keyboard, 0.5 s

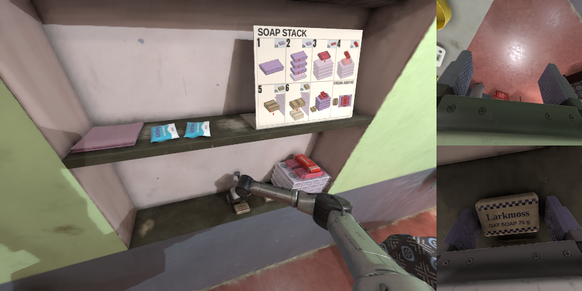R 108 695 534, -10 94 33, 95 0 30, 92. L -506 306 -110, 0 100 0, 74 0 67, 94. Head -42 33. Camera 715, 0 54 84, 100 0 0

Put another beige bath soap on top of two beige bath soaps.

R> x32
